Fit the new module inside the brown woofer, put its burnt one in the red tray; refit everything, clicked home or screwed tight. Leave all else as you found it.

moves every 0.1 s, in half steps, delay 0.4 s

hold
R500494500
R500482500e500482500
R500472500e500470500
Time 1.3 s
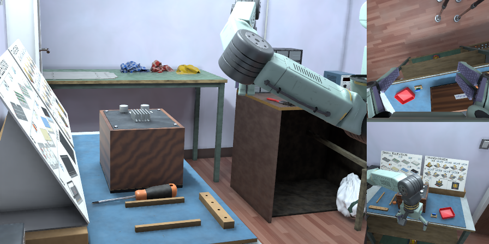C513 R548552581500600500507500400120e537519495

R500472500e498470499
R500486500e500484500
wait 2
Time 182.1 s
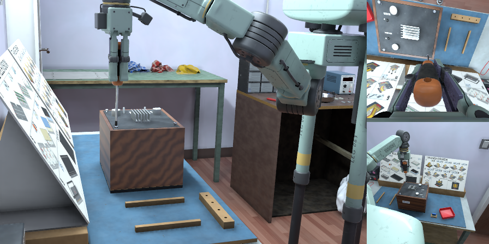C513 R463532512500600500559500419029e545507497

R498502499500388500500e501496503
R498502499500388500500
R501502498500388500500e501502498
R501502498500388500500
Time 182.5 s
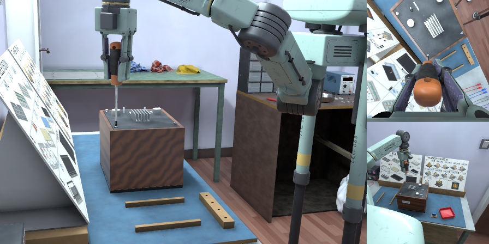C513 R464532512500600500598500478029e547503498

R501502498500390500500e500506496
R501502498500390500500
R500502500500388500500e501502498
R500502500500390500500e499504497
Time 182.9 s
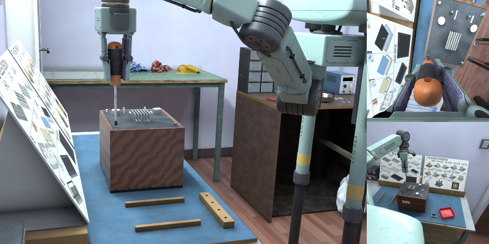C513 R464532512500600500576500565029e547502499

R500502500498388499500
R500502500500390500500e501502498
R502502501500390500500
R500502500500392500500e499504497
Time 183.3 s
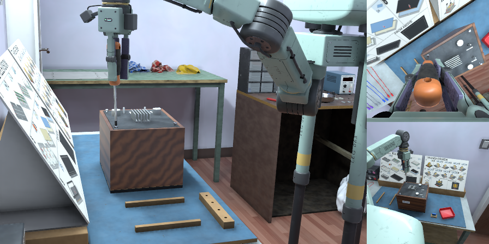C513 R464532511500600500505500600029e547503498

R500502500498388499500e501502498
R500502500498388499500e496508495
R500502500500388500500
R500502500500390500500e500500500
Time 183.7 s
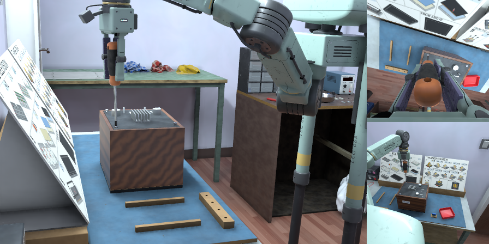C513 R464532511500600501439500579029e548502499

R499502502498388499500e500502500
R499502502498388499500
R500502500500388500500
R500502500500394500500e506484510
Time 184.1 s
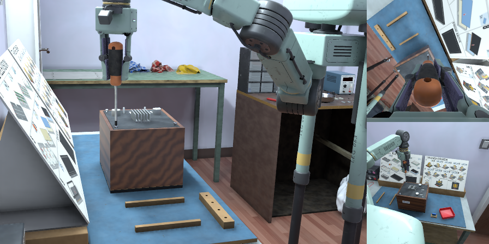C513 R464532511500600501400500499029e548502498

R500502500499434497500
hold
R500502500
hold
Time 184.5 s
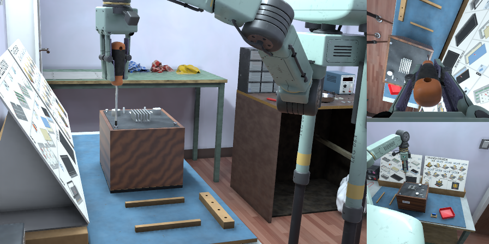C513 R464532512499600500426500433029e549500499

R500500500500502500500
R500496500500510500500
R502490501500524500500
R502490501498558499500
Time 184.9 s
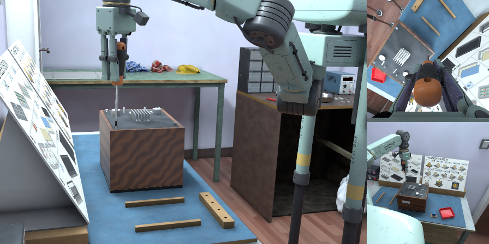C513 R464532512500600500448500415029e549499500

R500496500500588500500
R498500499500602500500
R501500498500606500500
R501498498500608500500
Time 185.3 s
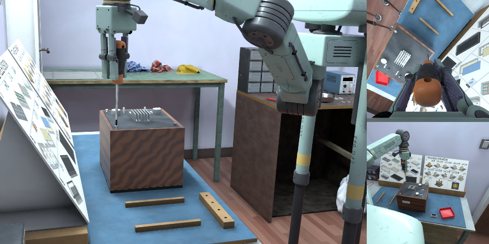C513 R464530512500600500431500428029e548500500

R501500498500606500500
R498500499500606500500
R500500500500606500500
R500500500500606500500
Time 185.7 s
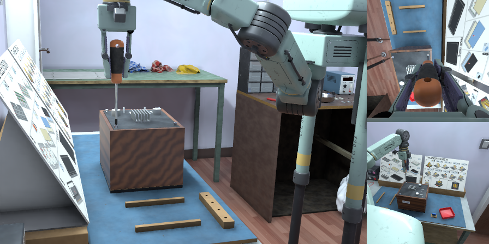C513 R464530512500600500401500486029e547504498

R500500500500606500500
R498500499500608500500
R498500499500606500500e498502499
R500500500500606500500
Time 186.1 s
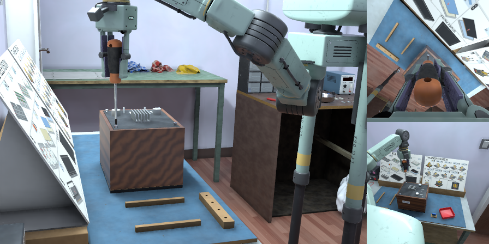C513 R464530511500600500425500566029e544509496

R500498500500608500500e502496501
R499500502500606500500e501496503
R497498501500604500500e501496503
R500500500500604500500e500500500
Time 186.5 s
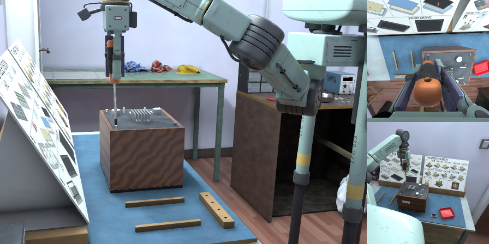C513 R464530511500600500494500600029e543510496

R500500500500606500500e500502500
R500500500500604500500e500502500
R499500502500604500500e500500500
R499500502500604500500e500500500
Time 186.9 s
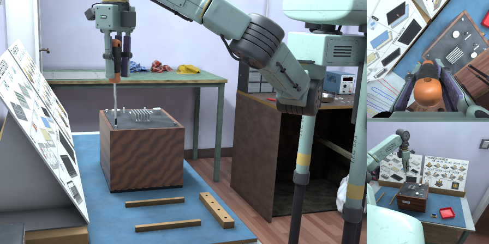C513 R464530511500600500566500575029e543510496

R500500500500606500500e500500500
R500498500501606498500e499500502
R502500501501602498500
R501506503500580500500e500506496
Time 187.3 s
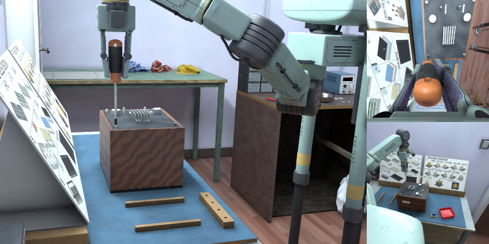C513 R463530512500600500599500517029e543510496

R499510502500542500500
R500506500500478500500
R500502500500422500500
R501502498500394500500
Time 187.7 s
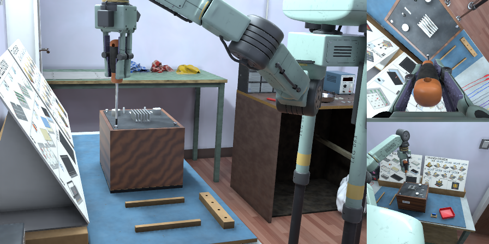C513 R464531512500600500584500445029e542511496

R499502497500390500500
R499502497500388500500
R500502500500388500500
R501502498500388500500
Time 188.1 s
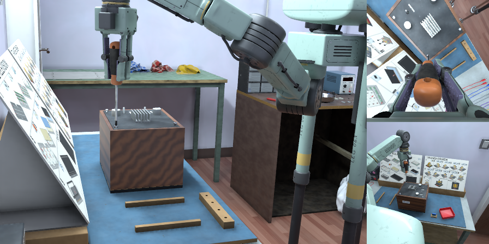C513 R463532512500600500595500469029e543510496

R501502498500388500500
R501502498498390499500
R500502500498390499500e504490505
R500502500498388499500e501498503
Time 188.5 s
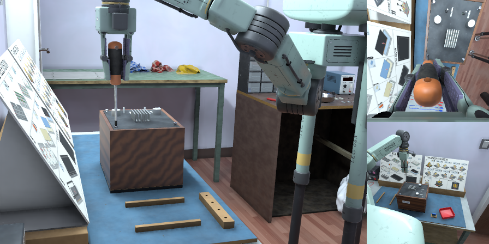C513 R464532512500600500588500548029e545506497

R501502498500390500500e499506497
R501502498500388500500
R500502500500390500500e499502497
R502502501498390499500
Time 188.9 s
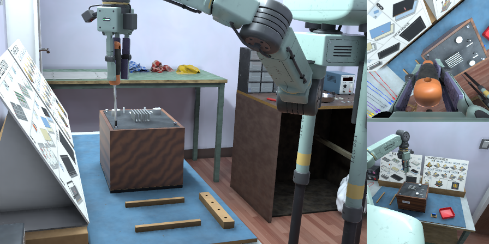C513 R464532511500600500525500597029e547502499

R502502501498388499500e498502499
R500502500500390500500e499506497
R500502500501390498500
R500502500500390500500e500500500
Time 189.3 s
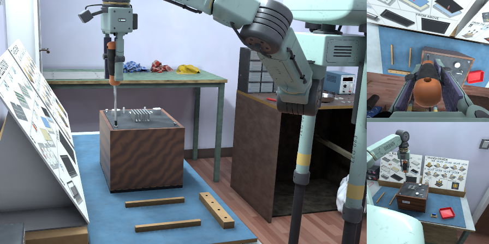C513 R464532511500600500446500584029e547502498

R501502503498388499500
R499502502498388499500e496506498
R500502500501390498500
R500502500501390498500
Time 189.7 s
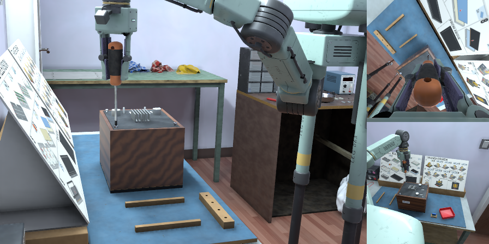C513 R464532511500600501402500519029e548502499

R500502500500396500500e504482509
R499502502498434499500
hold
R500502500501496498500
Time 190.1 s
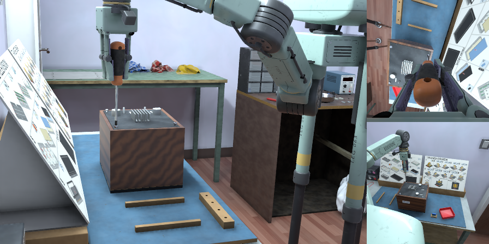C513 R464532512500600501419500441029e548502499

hold
hold
R500496500500512500500
R500492500500526500500
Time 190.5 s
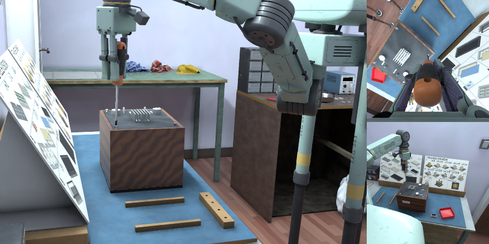C513 R464532512500600500448500415029e549499500

R500492500500558500500
R500496500500588500500
R500498500500604500500
R501498498498606499500
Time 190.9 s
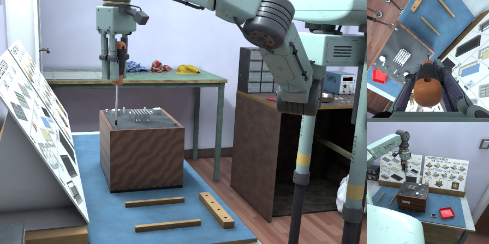C513 R464531512500600500444500417029e549499500

R501498498500604500500
R501500498500606500500
R498500499500606500500
R500500500500606500500
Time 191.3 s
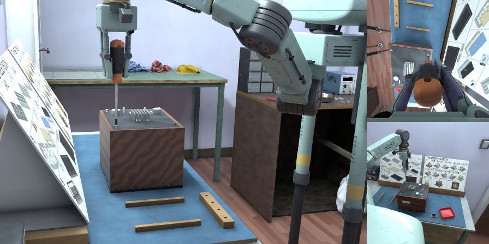C513 R464530512500600500403500476029e546503498

R500500500500606500500
R500500500500608500500
R498500499500606500500e494508499
R498500499500604500500
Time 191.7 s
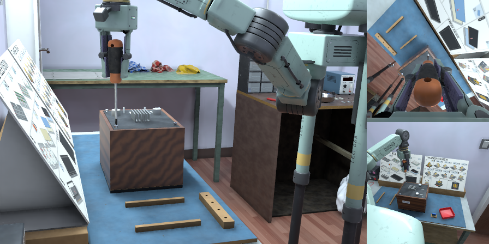C513 R464530511500600500414500550029e544508497

R500500500500606500500e500500500
R500500500500604500500e502496501
R500498500500608500500e502496501
R498498499500606500500e499500502
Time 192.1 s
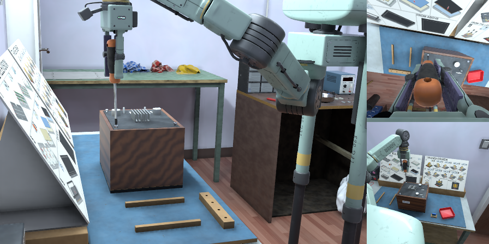C513 R464530511500600500466500594029e543510496

R497500501500604500500e499500502
R499500502500604500500e500500500
R499500502500606500500e500500500
R500500500500606500500e500500500
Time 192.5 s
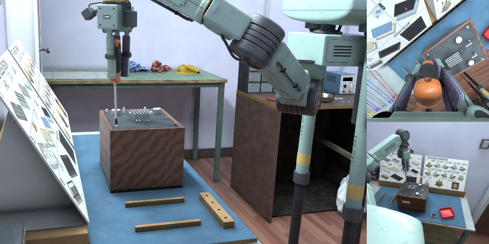C513 R464530511500600500542500591029e543510496

R500500500500604500500e500500500
R502498501500606500500e500500500
R501500503500606500500e500500500
R499500502501602498500
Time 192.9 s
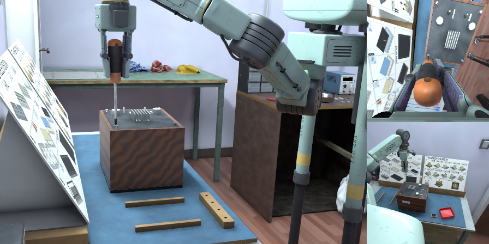C513 R463530511500600500593500536029e543510496

R500506500501578498500e499504497
R500510500500544500500
R500506500499478502500
R500502500500422500500
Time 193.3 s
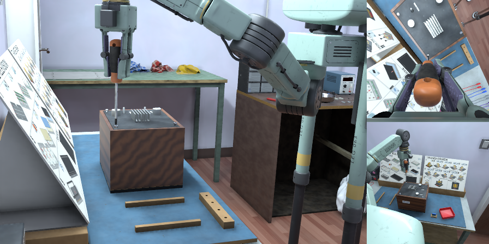C513 R463530512500600500592500460029e543510496

R501502498500394500500
R501502498500390500500
R501502498500390500500
R498502499500388500500
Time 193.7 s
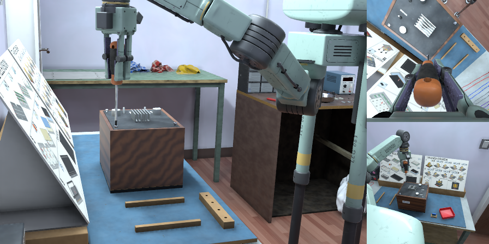C513 R463531512500600500587500451029e543510496

R498502499500388500500
R501502498500388500500
R501502498500390500500e506488505
R501502498500388500500e504496502
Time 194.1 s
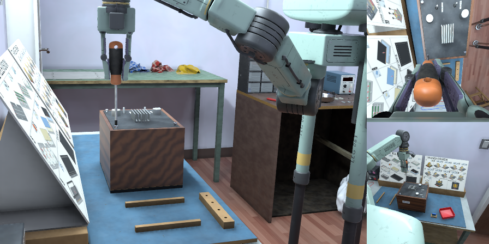C513 R464531512500600500596500529029e545507497

R500502500498392499500
R500502500498392499500e498500499
R500502500498388499500
R500502500500388500500e499506497
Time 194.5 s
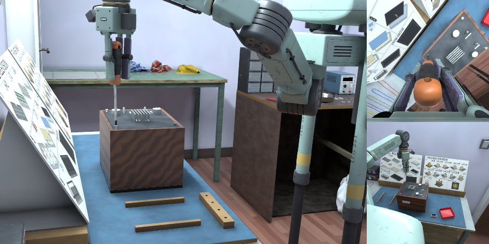C513 R464531511500600500543500590029e547503498

R502502501500388500500
R500502500500390500500e501502498
R500502500500392500500e499504497
R500502500500390500500e500500500
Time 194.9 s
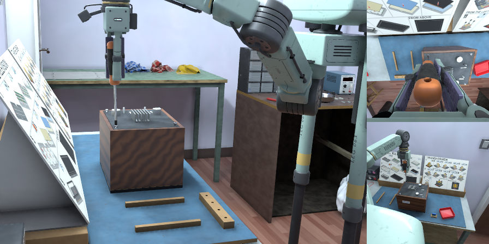C513 R464531511500600500465500594029e547502499

R500502500500388500500e501502498
R499502502498388499500e497500501
R499502502498392499500e496504498
R500502500500390500500
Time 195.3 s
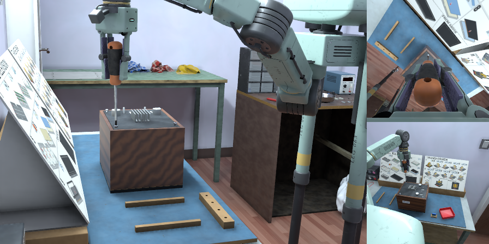C513 R464531511500600500408500539029e547502498

R500502500500388500500
R500502500500398500500
R499502502499436497500e501492507
R500502500499476497500
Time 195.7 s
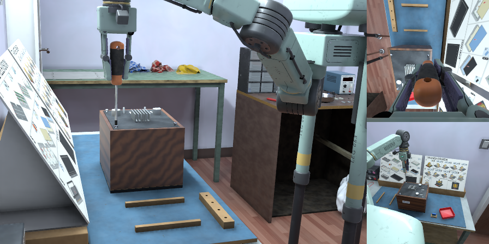C513 R464531512500600500409500458029e547502498

hold
R500502500500500500500
hold
hold
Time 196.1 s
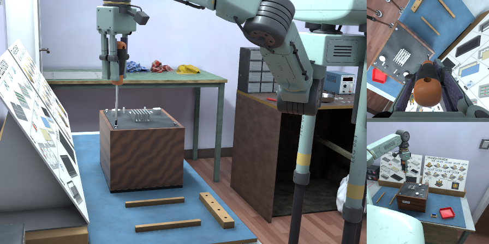C513 R464531512500600500448500415029e549499500

R500496500500510500500
R500492500500526500500
R500490500500558500500
R500494500500588500500
R500498500500602500500
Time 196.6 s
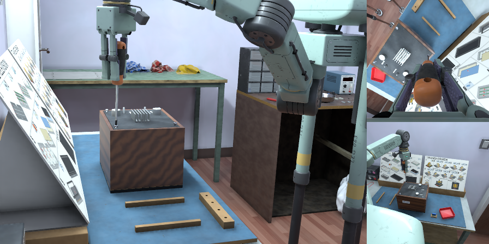C513 R464531512500600500448500415029e549499500

R501502498500604500500
R501500498500606500500
R501500498500604500500
R500500500498604499500
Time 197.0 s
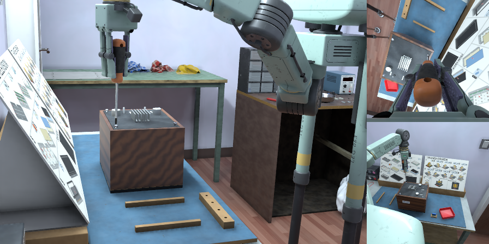C513 R464530512500600500419500441029e547501499

R500500500500606500500
R498498499500606500500
R499500497500606500500
R500500500500604500500e494508499
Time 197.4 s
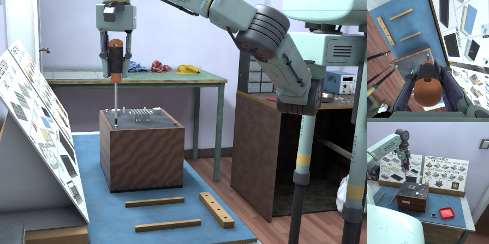C513 R464530511500600500403500524029e545507497

R500500500500604500500e499500502
R500498500500604500500
R498500499500604500500e500498500
R497500501500606500500
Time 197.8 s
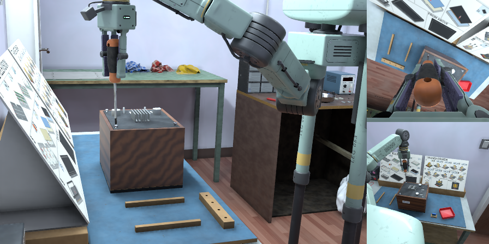C513 R464530511500600500441500580029e543510496

R499498502500606500500e502498501
R499500502500606500500e502498501
R500500500500606500500e502498501
R500500500500604500500e500500500
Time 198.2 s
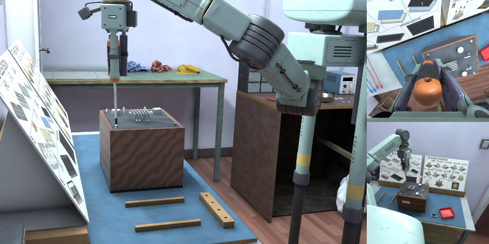C513 R464530511500600500523500597029e542510496

R500500500500606500500e500500500
R499500502500606500500e500500500
R499500502500604500500e500500500
R500500500501604498500e499500502
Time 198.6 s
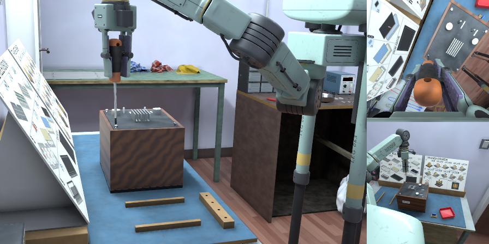C513 R463530511500600500579500561029e543510496

R502500501501602498500
R502504501500580500500e500506496
R499510502500544500500
R500506500500478500500
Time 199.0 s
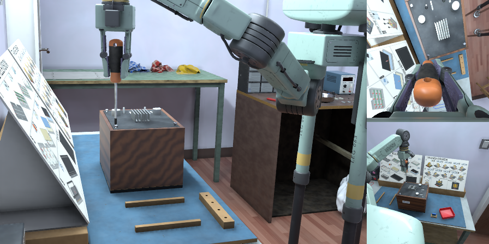C513 R463530512500600500599500488029e543510496

R500502500500422500500
R501502498500394500500
R499502497500390500500
R499502497500388500500
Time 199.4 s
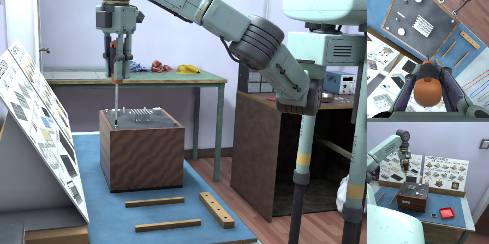C513 R463531512500600500578500437029e542511496

R500502500498388499500
R500502500498390499500
R501502498500390500500
R501502498500390500500
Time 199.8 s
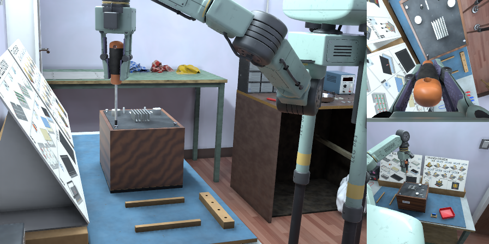C513 R463531512500600500600500510029e545507497

R501502498500390500500e505494503
R500502500498390499500
R500502500498390499500e498504499
R500502500500388500500
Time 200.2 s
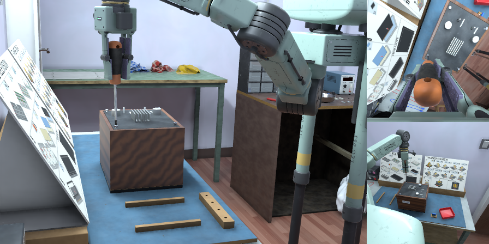C513 R464531512500600500569500573029e546503498

R501502498500390500500e500506496
R503502499500388500500
R502502501498388499500e501502498
R502502501498388499500e498502499
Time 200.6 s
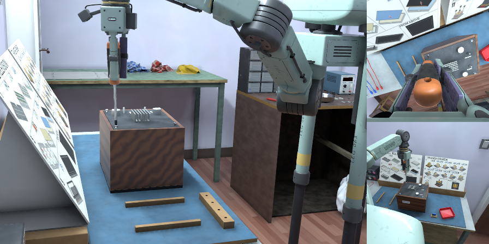C513 R464531512500600500494500600029e547502499

R500502500501390498500e496506498
R500502500500390500500e498502499
R499502502498388499500e501498503
R499502502498388499500e497502501
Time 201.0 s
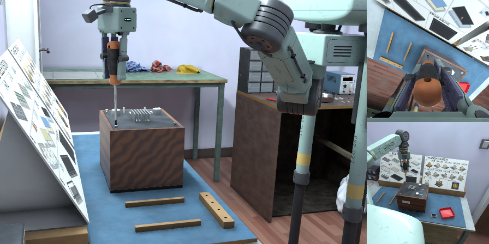C513 R464531512500600500417500556029e548502498

R499502502500388500500
R500502500500390500500
R500502500500398500500e506482510
R499502502499436497500
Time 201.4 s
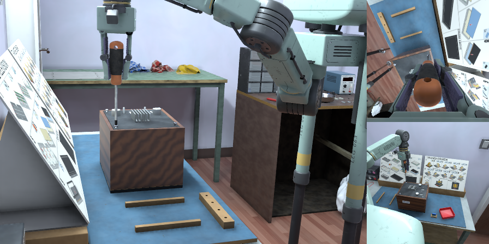C513 R464531512500600500403500477029e547502498

hold
R500502500500496500500
hold
hold
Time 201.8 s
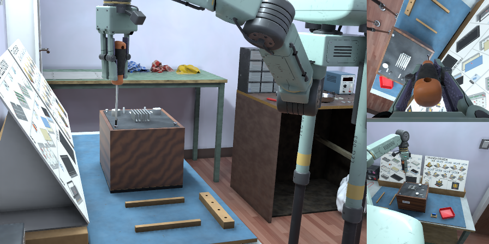C513 R464531512499600500440500420029e549500500

R500496500501512498500
R500490500501526498500
R500490500500558500500
R500496500500588500500
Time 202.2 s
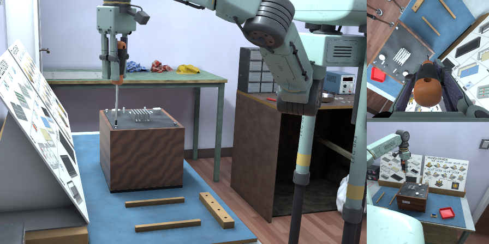C513 R464531512499600500449500414029e549499500

R500500500498602499500
R501500498500606500500
R501498498500604500500
R501500498500606500500
